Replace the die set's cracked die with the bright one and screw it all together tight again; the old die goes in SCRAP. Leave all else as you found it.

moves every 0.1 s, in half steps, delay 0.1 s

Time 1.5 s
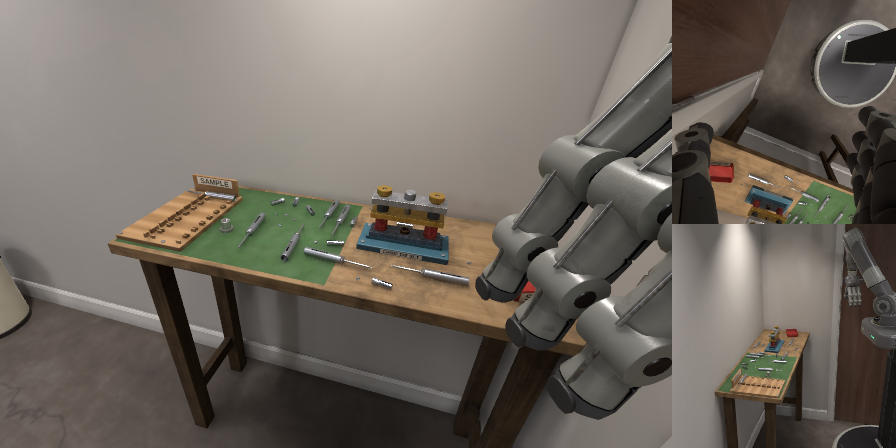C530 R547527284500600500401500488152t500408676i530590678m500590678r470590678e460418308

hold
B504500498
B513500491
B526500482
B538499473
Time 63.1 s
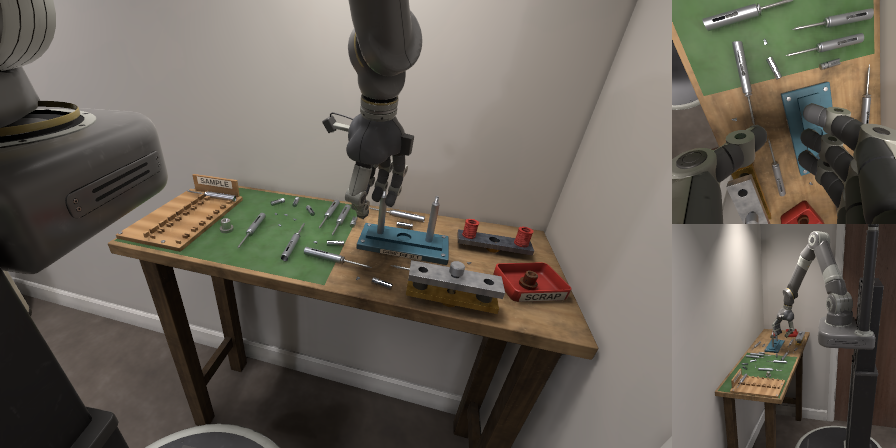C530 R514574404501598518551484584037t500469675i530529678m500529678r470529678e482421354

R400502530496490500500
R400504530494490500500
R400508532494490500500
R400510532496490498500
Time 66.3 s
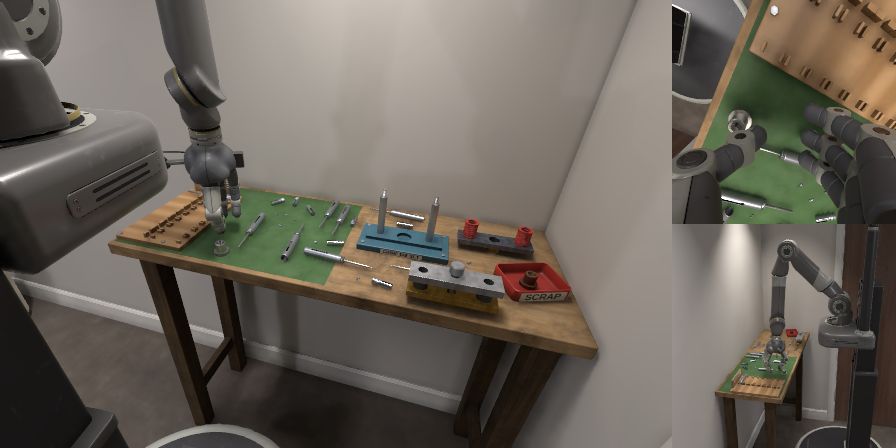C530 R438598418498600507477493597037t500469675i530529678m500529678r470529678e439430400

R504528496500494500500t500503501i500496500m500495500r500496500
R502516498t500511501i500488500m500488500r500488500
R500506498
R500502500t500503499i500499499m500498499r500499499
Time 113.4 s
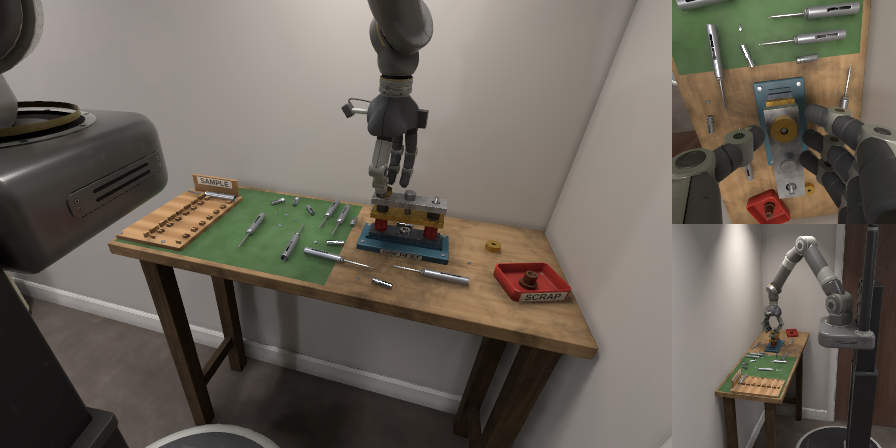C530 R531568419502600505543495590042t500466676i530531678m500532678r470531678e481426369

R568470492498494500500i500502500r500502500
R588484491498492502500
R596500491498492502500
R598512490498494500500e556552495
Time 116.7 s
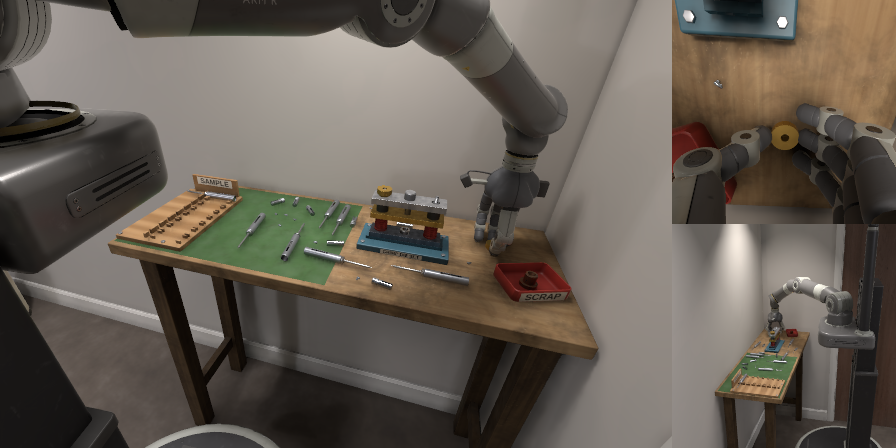C530 R593603413500600500527500596028t500475675i530521677m500526678r470521677e514492371

R498496500
R496482500
R492464500t500505499m500492498r500499500
R482438499
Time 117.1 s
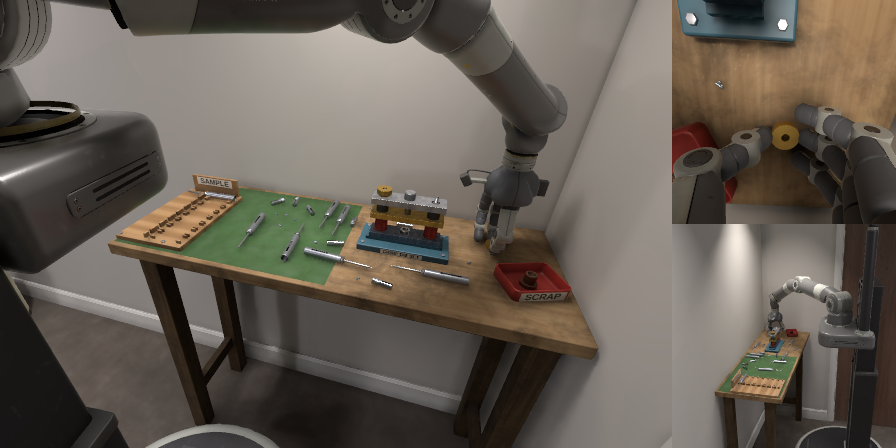C530 R592600413500600500527500596027t500475675i530520677m500526679r470520677e513487371

R466422498
R452414499500502500500
R440418497
R434424498500502502500
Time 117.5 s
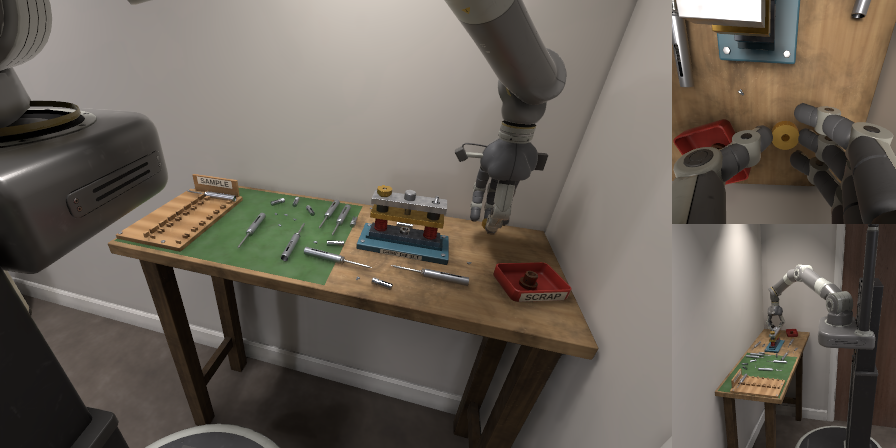C530 R584584412501600500528499596027t500475675i530519677m500526679r470519677e508463369

R430430498
R424434498498502502500
R420442499498504502500e455420487
R424460498
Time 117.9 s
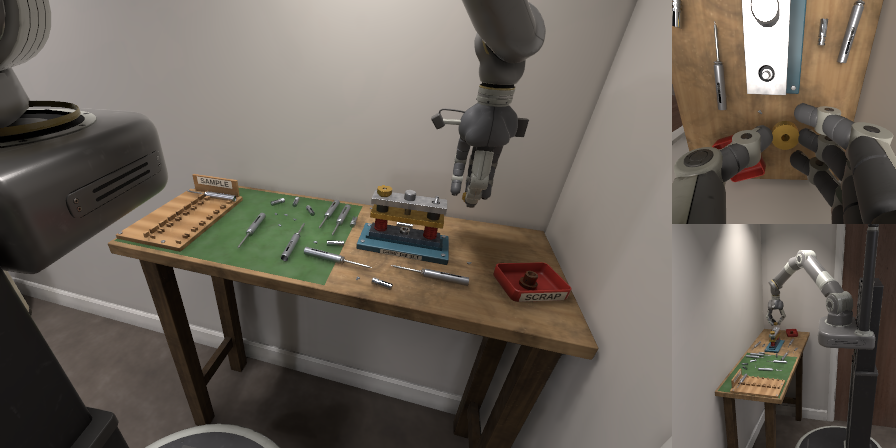C530 R566568412501600500530499595027t500475675i530519677m500526679r470519677e498442366

R434478498
R454500499
R476516499
R492516498
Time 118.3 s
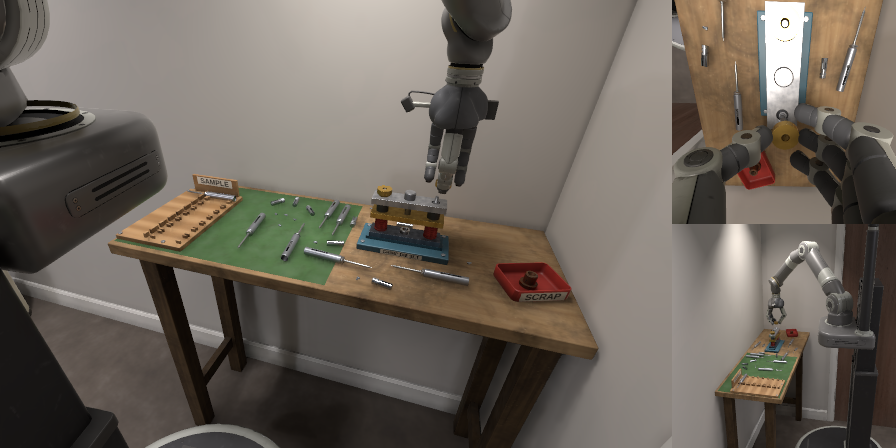C530 R555567411501600500530500595027t500475675i530519677m500526679r470519677e493436365

R498506500
hold
Ri500499500m500491497r500499500
hold
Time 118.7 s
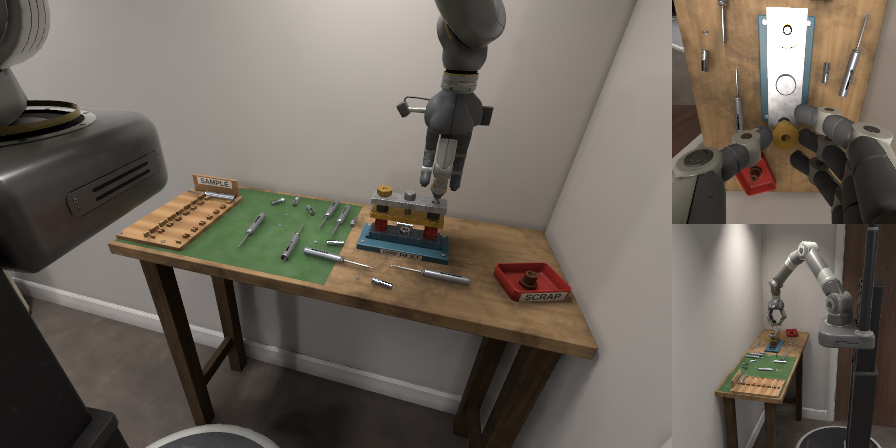C530 R555568411500600500530500595027t500475675i530519677m500526679r470519677e494436365

R500504498504502500500
R500508498506500498500
R500510498506500498500
R498512500
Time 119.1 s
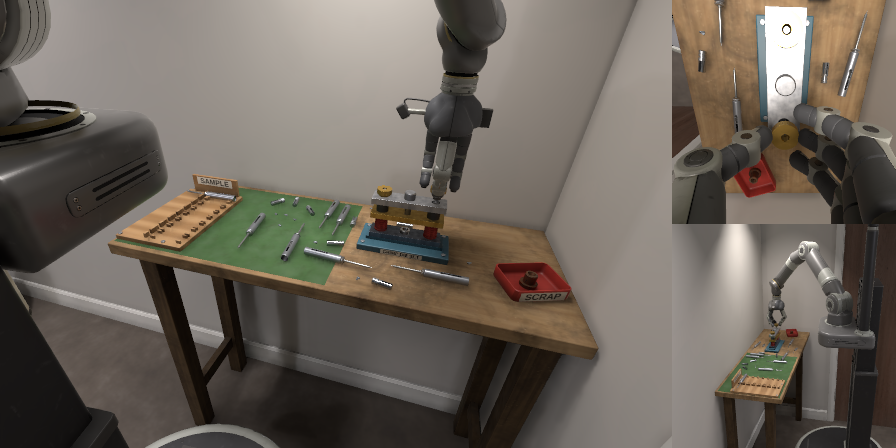C530 R555569411501600503531497595027t500475675i530519677m500525678r470518677e494436364

R498514498
R500512500
R500506500
R500502500
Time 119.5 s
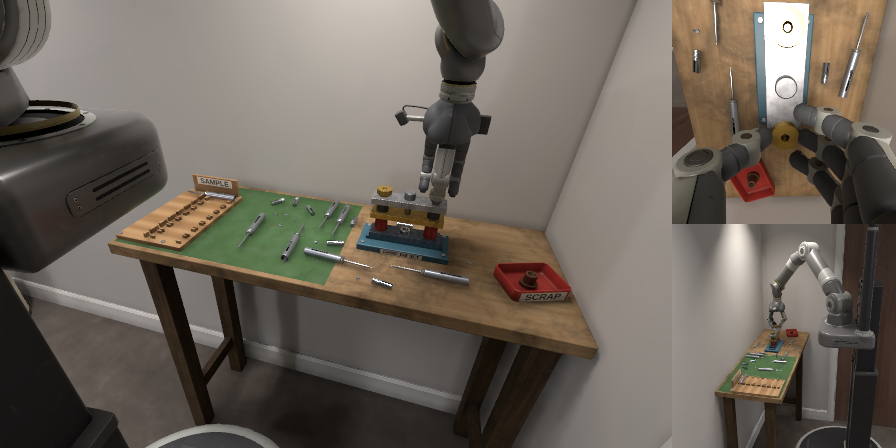C530 R555572411501600503531496595027t500475675i530519677m500525678r470518677e495437364

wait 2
Rt500503499m500495499
Rt500501500m500499500
Rt500498500i500502500m500502500r500502500
Rt500497500i500503500m500503500r500503500
Rt500496500i500505500m500504500r500505500
Rt500494500i500508501m500505500r500508501
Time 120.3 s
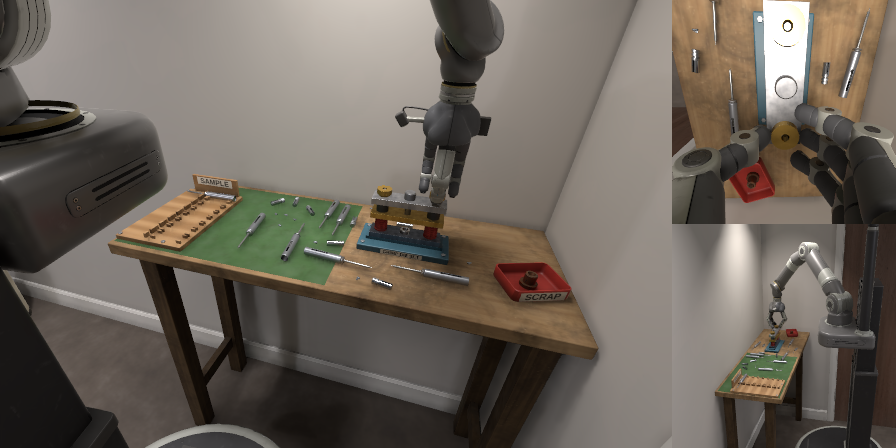C530 R555572411501600504531496595034t500471676i530522677m500529679r470522677e495437364

Rt500496500i500508501m500502499r500508501
Rr500507501
Rt500499500i500504500
Ri500502500
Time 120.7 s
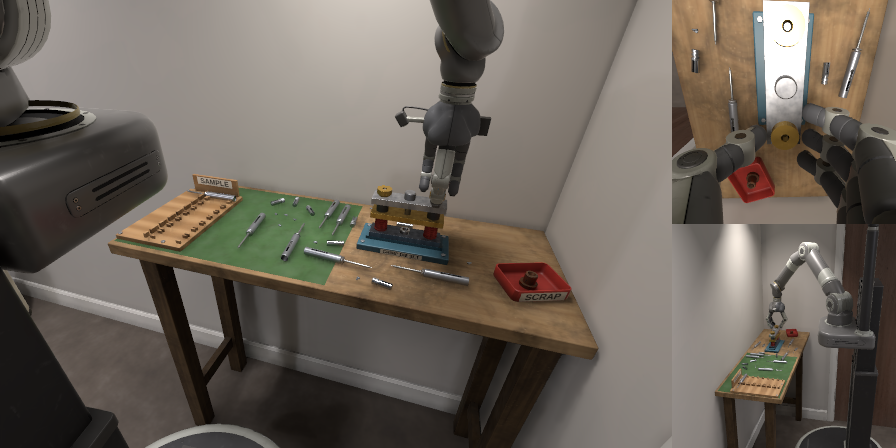C530 R555572411501600504531496595039t500468676i530529678m500530678r470529678e495437364

R498498506
R499492518502500500500
R492492531504500498500
R480496541
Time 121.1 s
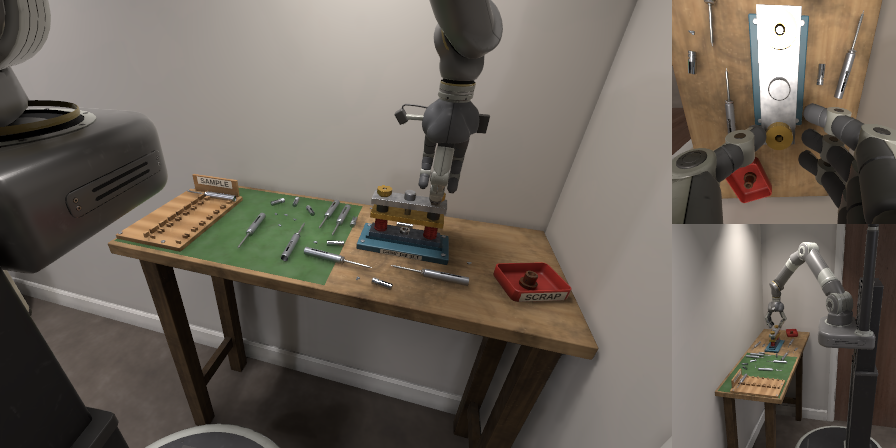C530 R554571415502600505531495595043t500464676i530530678m500530678r470529678e494437365

R485498553
R509500560t500505499
R539500544t500507499
R559502515t500508499
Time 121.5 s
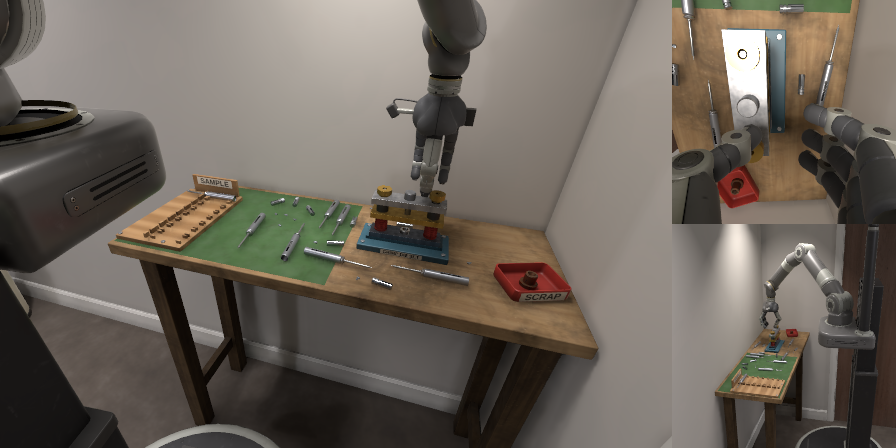C530 R555570425502600505531495595041t500467676i530530678m500530678r470530678e494441371

R557502481
R538500456
R509500447t500499500
R481502449t500495501
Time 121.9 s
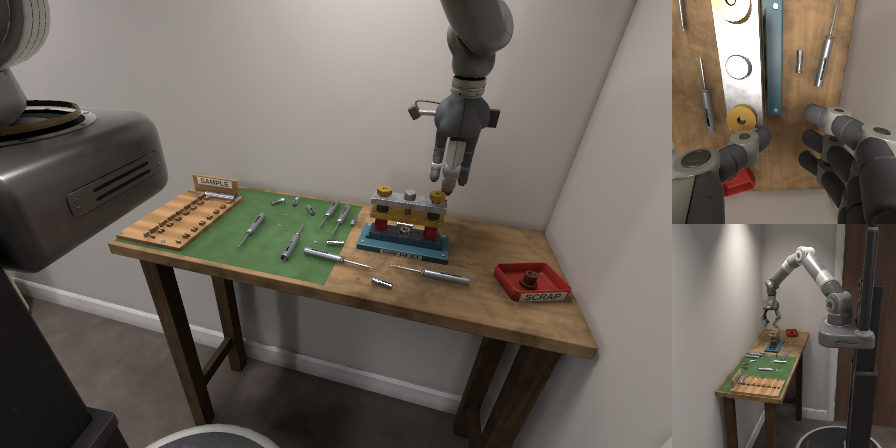C530 R564571419502600505531494595032t500476674i530530678m500530678r470530678e498443367

R456502466t500492502
R437504492t500489503
R439506523t500490502
R461510546t500493502
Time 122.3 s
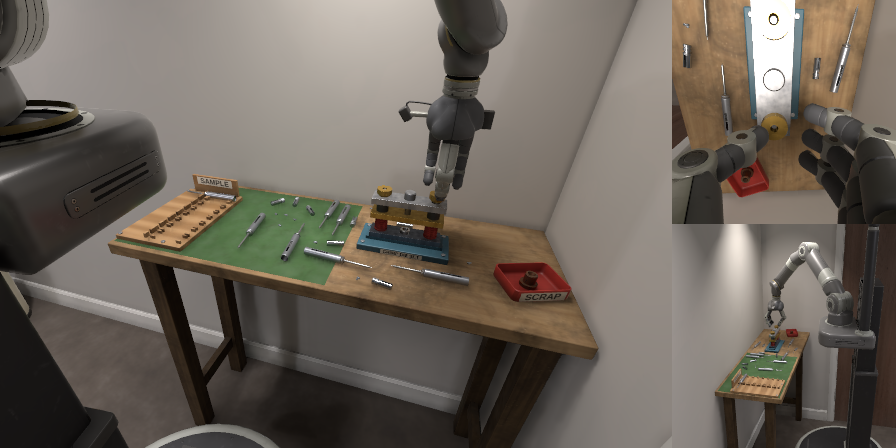C530 R554570415503600505531494595039t500468675i530530678m500530678r470530678e494437366

R493510552500500502500
R525508549
R548508529
R562508499t500503500
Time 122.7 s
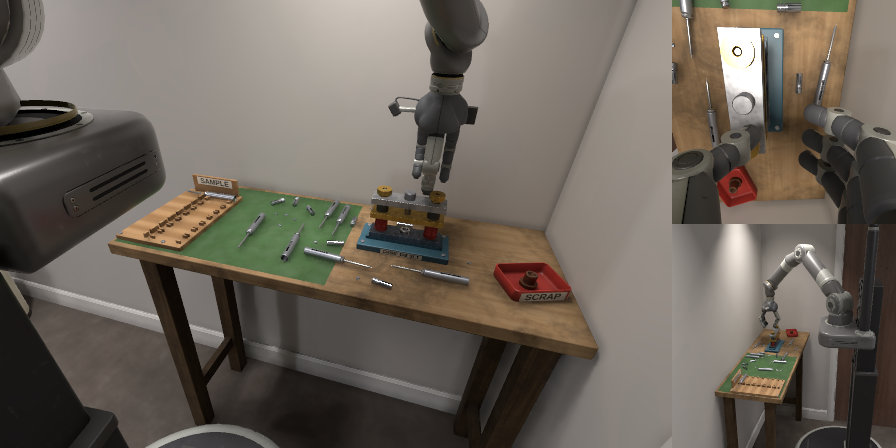C530 R555570426501600504532496595043t500464676i530530678m500530678r470530678e495442372

R558508465t500502500
R529506442
R495502440
R463500456
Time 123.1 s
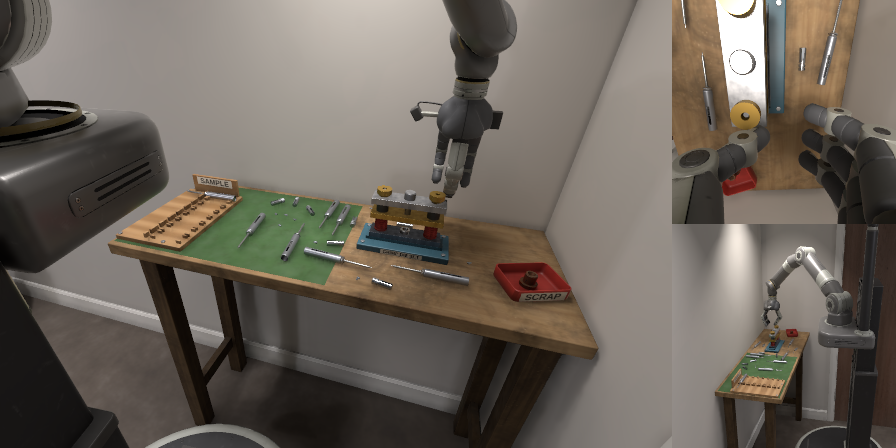C530 R563571415502600505531494595036t500471675i530530678m500530678r470530678e498442366

R445504483t500493502
R441506511t500494502
R454506537t500496501
R479506555
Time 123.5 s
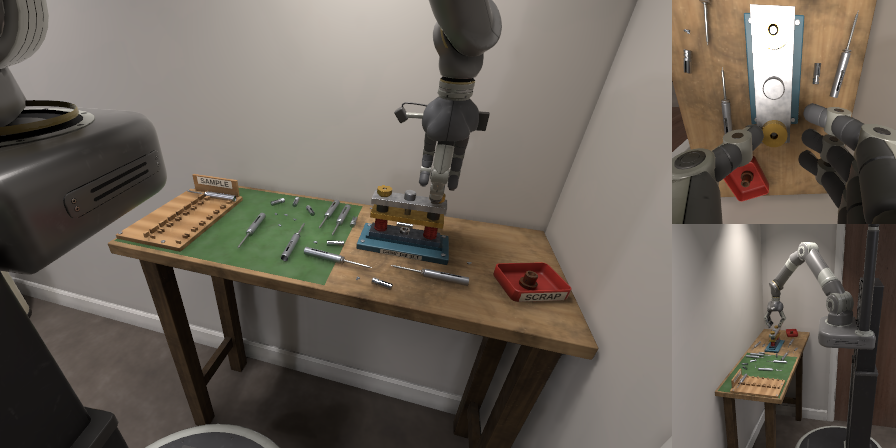C530 R553571418502600505531495595046t500461677i530530678m500530678r470530678e494437367

R509504554t500503499
R540502542t500507499
R559502513t500508499
R565504478t500507499
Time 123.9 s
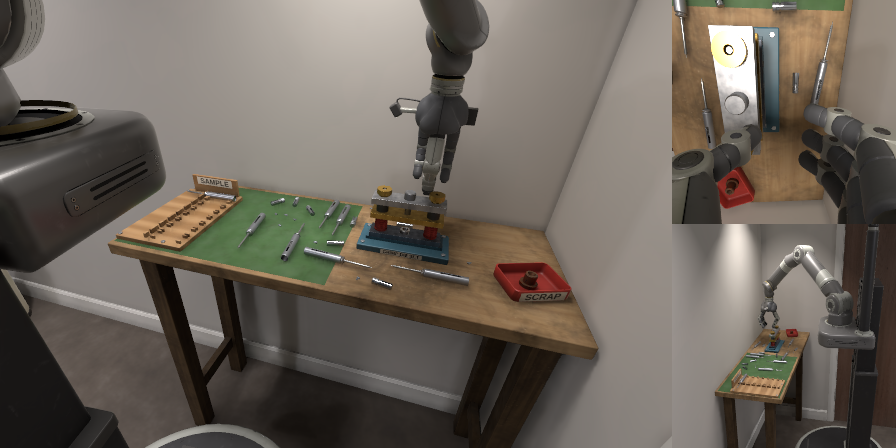C530 R558571426501600505531495595040t500467676i530530678m500530678r470530678e496443372

R541502452
R509500441
R477500449t500496501
R452500469t500493502e485468479
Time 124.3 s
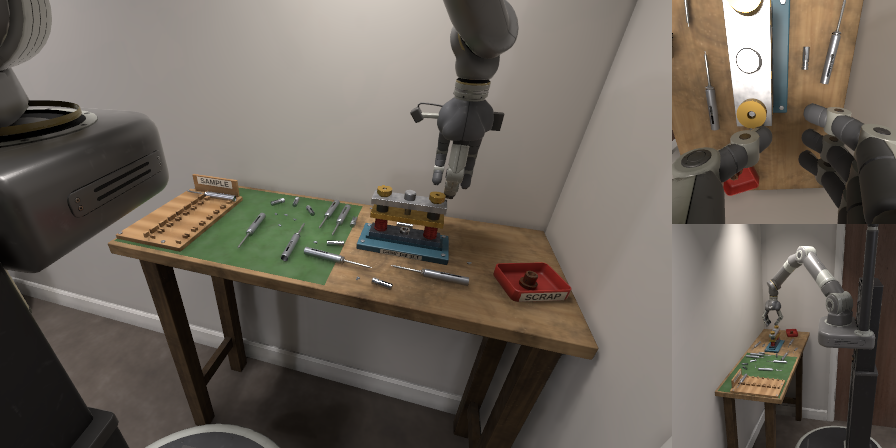C530 R562571414503600505531494595033t500474674i530530678m500530678r470530678e497441366

R449504487t500491502
R468506500t500492502
hold
Rt500496501
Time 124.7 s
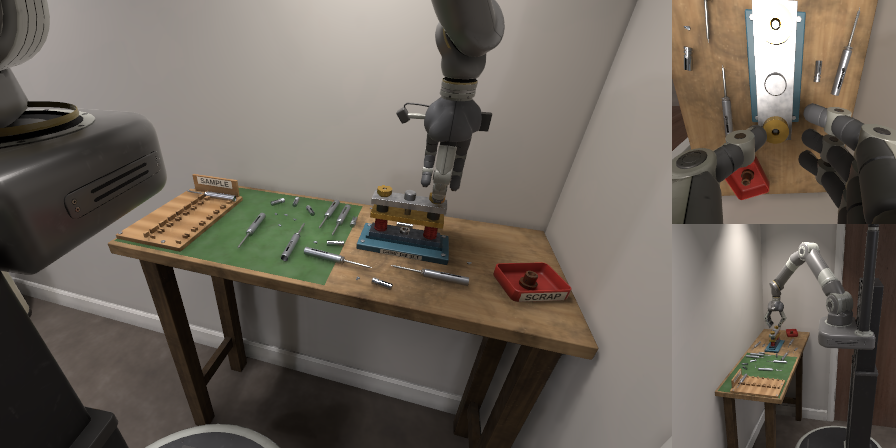C530 R556571414502600505531495595041t500467676i530530678m500530678r470530678e495438364

hold
R489504511t500498501
R473504526
R474502540t500502500
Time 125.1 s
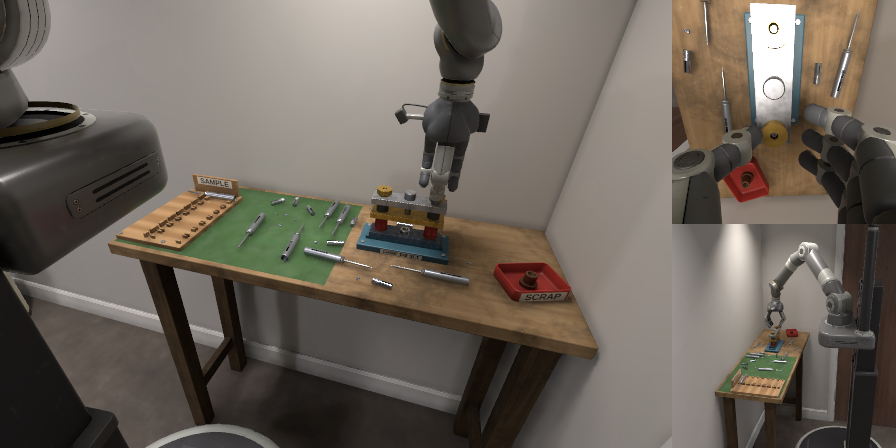C530 R553571417502600505531495595045t500462677i530530678m500530678r470530678e494438366

R491502553
R517500549t500506499
R542500536t500507499
R555500509t500507498
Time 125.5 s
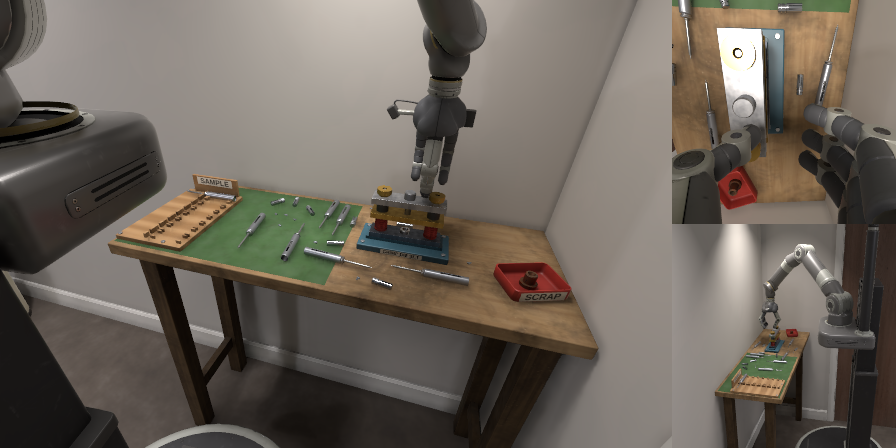C530 R557571426501600505531495595040t500467676i530530678m500531678r470530678e495442371

R557502481t500505499
R536502462
R513500451t500499500
R487498453t500496501
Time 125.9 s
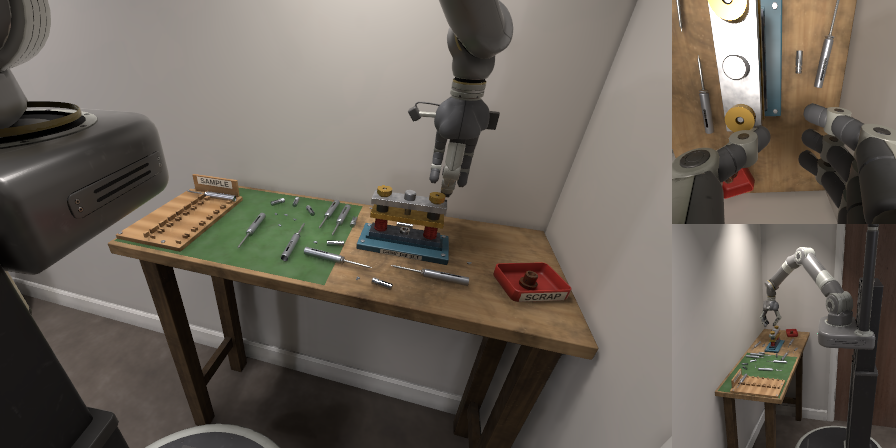C530 R564571418502600505531494595032t500475674i530530678m500530678r470530678e498444368

R466498460t500493501
R447502481t500491502
R440506509t500491502
R454506533t500493502
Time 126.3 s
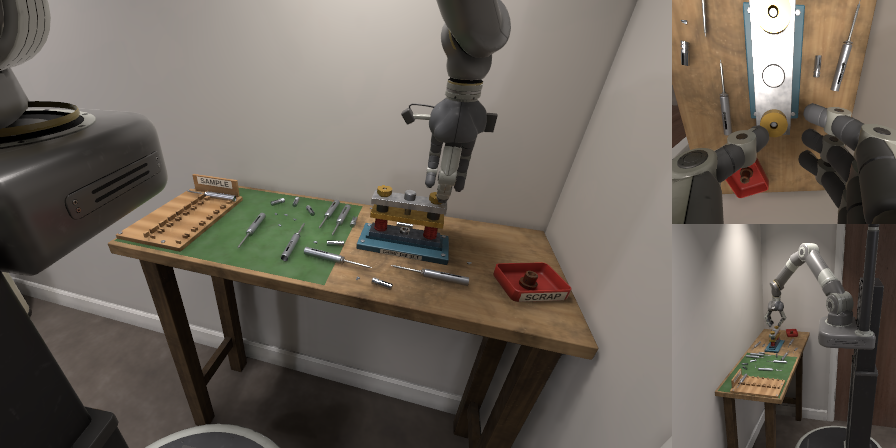C530 R554571415502600505531494595041t500467675i530530678m500530678r470530678e495438365

R473508546t500495502
R488500541t500498501
R497484524t500502500
R507480486t500504500
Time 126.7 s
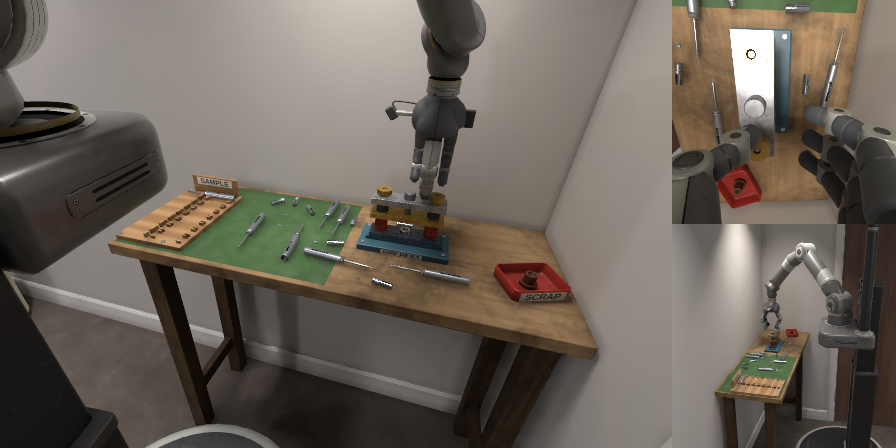C530 R552570422502600505531495595045t500463677i530530678m500530678r470530678e492438369

R519490441t500504499
R522506435t500504499
R512522465
R500526496t500509499i500492500m500492500r500492500
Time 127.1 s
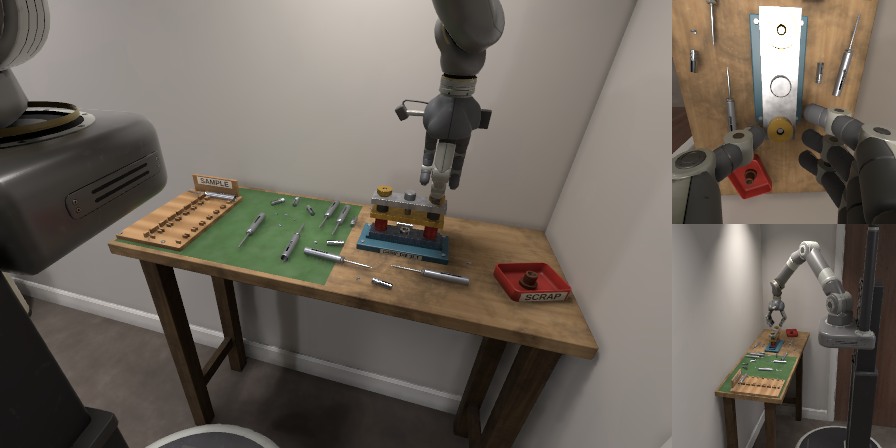C530 R556571411502600506531494595041t500467676i530530678m500531678r470530678e494437363

R496514504t500512500i500488500m500488500r500489500
R500502500t500512500i500489500m500488500r500489500
Rt500502499i500501500m500501500r500501500
Rt500507497i500501499m500498498r500501499
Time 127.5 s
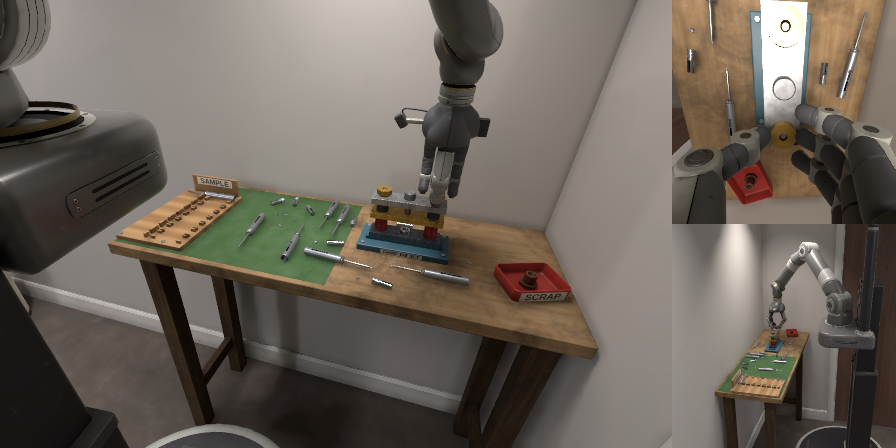C530 R555572412502600505531494595028t500473676i530521678m500524679r470521678e495437364

Rt500515493i500498497m500493496r500497497
Rt500518492i500493497m500491496r500493497
Rt500520493i500492498m500488497r500491498
Rr500494499
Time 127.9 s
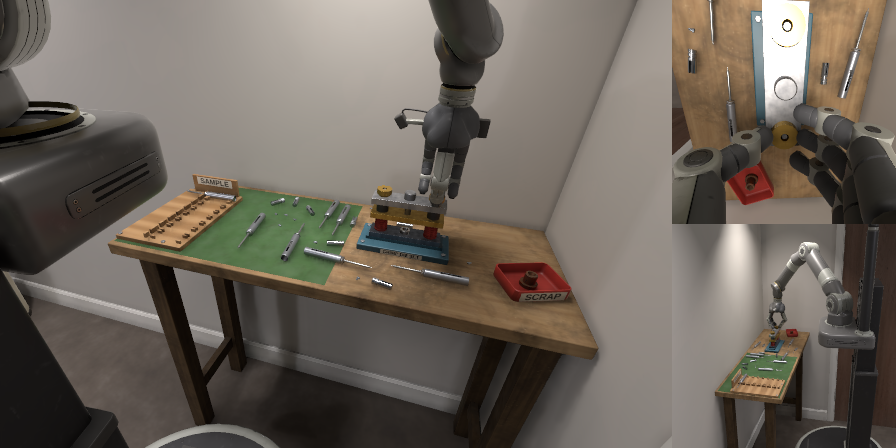C530 R555573411502600505531495595025t500476674i530516675m500525678r470516675e495438364

Rt500517494m500486496
Rt500517494i500497500m500484496r500498500
Rt500518494r500498500
R502498506500524500500
R502498506500568500500t500518493m500484495
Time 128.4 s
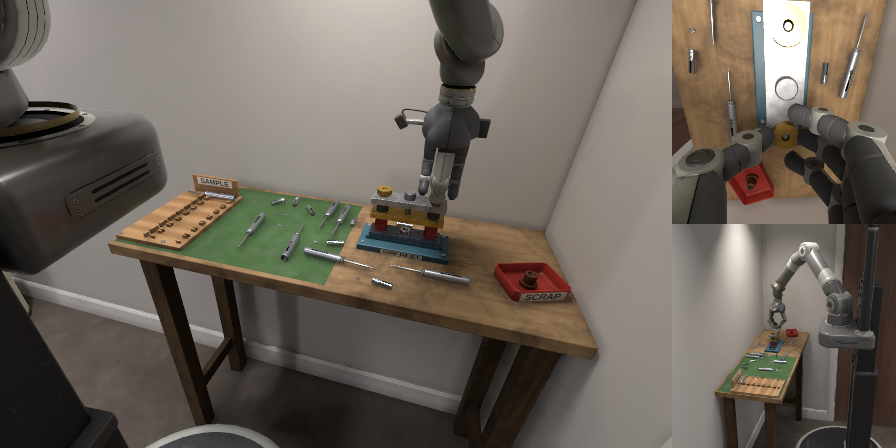C530 R555573411502600505533495594025t500477675i530512675m500525678r470512675e495437365

R502500506500600500500m500483495
R502500506500608498500
R502498504500610498500
R504500504500610500500e475506546
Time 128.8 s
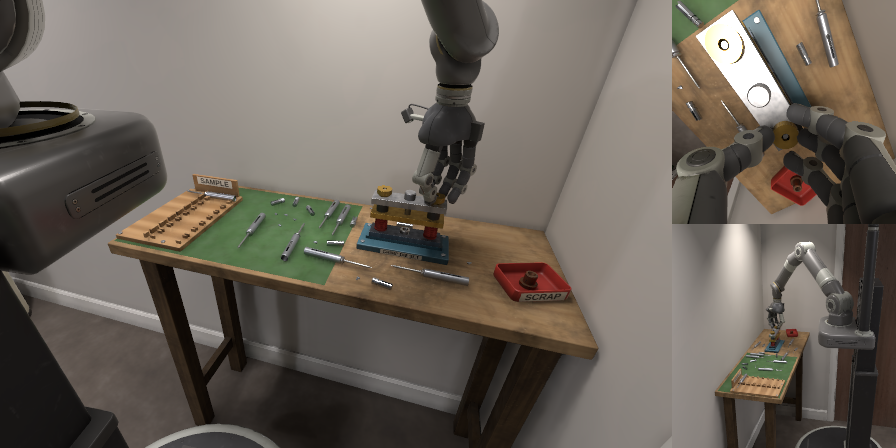C530 R555573411505600503587495549025t500477675i530511675m500525679r470511675e488436374

R504500504500610500500t500519493i500498500m500482495r500499500
R504498502498610500500
R504500502498610500500
R504500500500610498500
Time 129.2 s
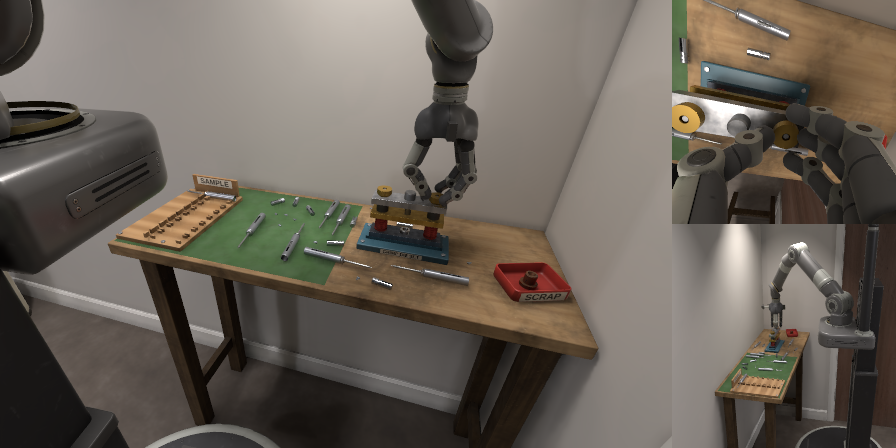C530 R555572412504600498595495469024t500478675i530510675m500526679r470510675e483439384

R504502498500612498500t500517493m500480493
R504502498500612500500
R504502498500612500500e486526535
R500506494498612502500t500514495m500479493r500499500
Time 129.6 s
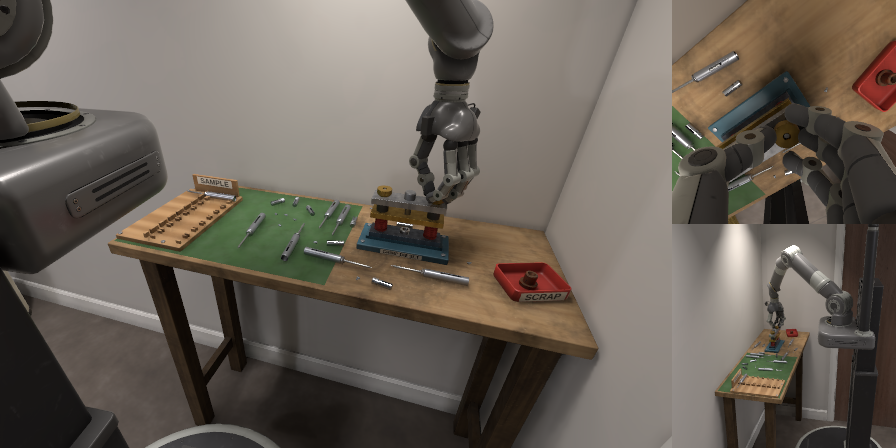C530 R555572413503600496542495409019t500482674i530509675m500525679r470510675e478443393

R498510496498586502500t500503500m500493499
R498512500498542500500t500495502m500507503r500501500
Rt500493502i500502500m500508503r500502500
Rt500491502i500503500m500510502r500504500
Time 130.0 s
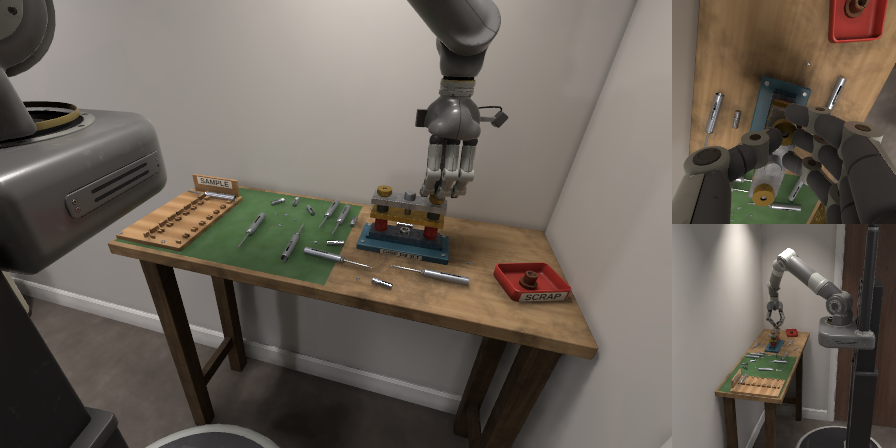C530 R556571412500600495494495400010t500486672i530509675m500520677r470510675e476446396

Rt500490502i500505500m500511502r500505500
Rt500484503i500513501m500510500r500513501
Rt500478504i500516502r500515502
Rt500474505i500515503m500501500r500514503
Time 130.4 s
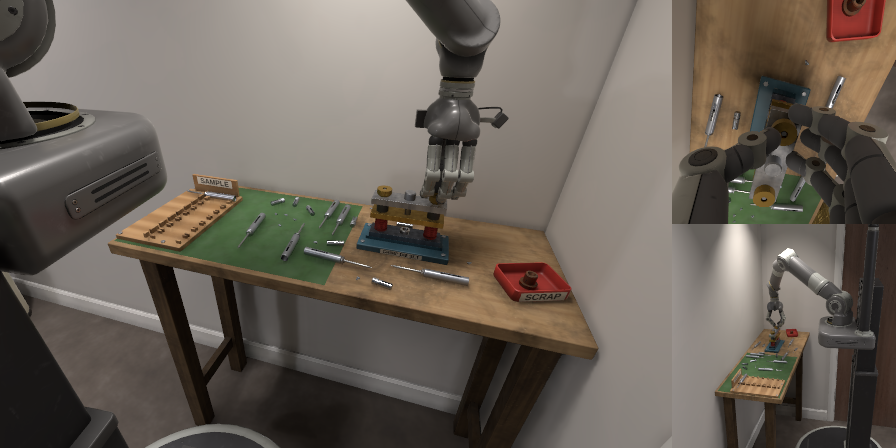C530 R555571412500600495493495400030t500479672i530521676m500533679r470521676e476446396

R498510502t500475504m500498499r500509502
Rt500494501i500505501
Rt500504500
Rr500502501
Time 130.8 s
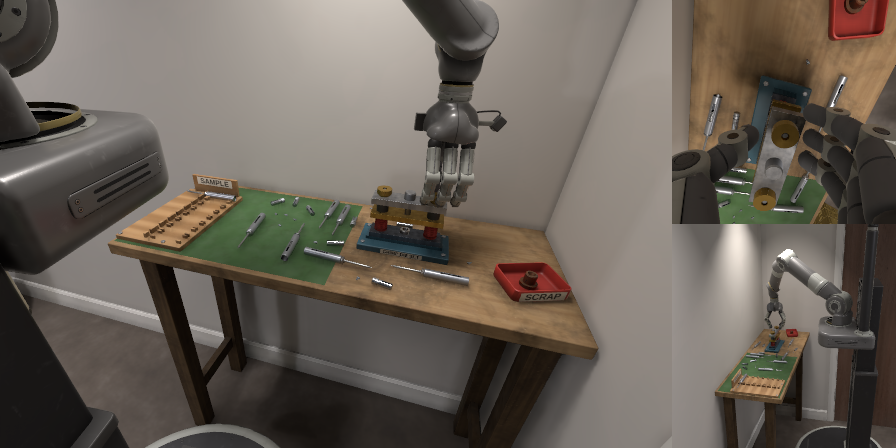C530 R555572412500600495493495400047t500461676i530530678m500531678r470530677e476447397

R500498500t500506500i500501500
R500496500
R500494500
hold
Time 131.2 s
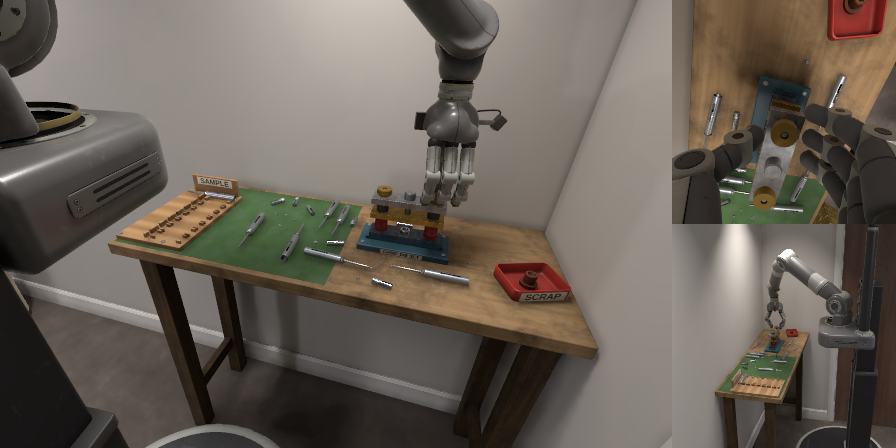C530 R555572412500600495493495400041t500466676i530531678m500531678r470531678e476447397

hold
hold
R498484500
R498466498t500496500i500504500m500504500r500504500
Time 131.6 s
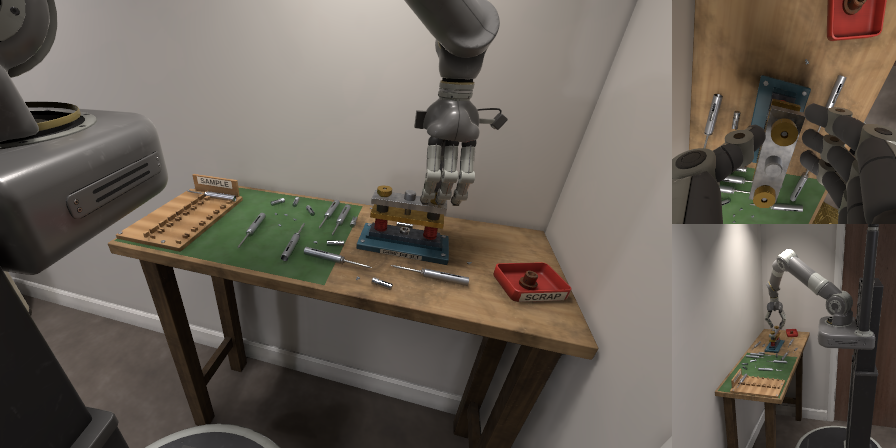C530 R555569412500600495493495400041t500467676i530531678m500531678r470531678e476446396

R494444494t500487500i500513500m500513500r500512500
R487428489t500485500i500514500m500514500r500514500
R477420483i500511500m500511500
R465424476
